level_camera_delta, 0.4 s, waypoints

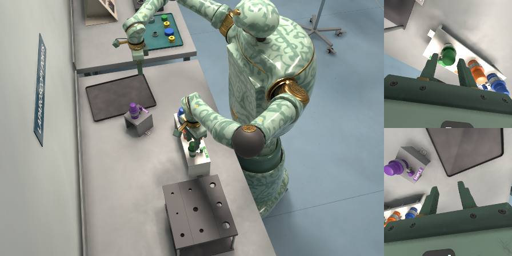R -232 1022 1207, 0 100 -1, -19 1 98, 40. L 3 1084 844, 0 100 1, -58 -1 81, 40. Base. Camera 1254, 0 76 65, 100 0 0

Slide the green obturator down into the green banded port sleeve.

R500500500 L512422455500500500500 B500500500
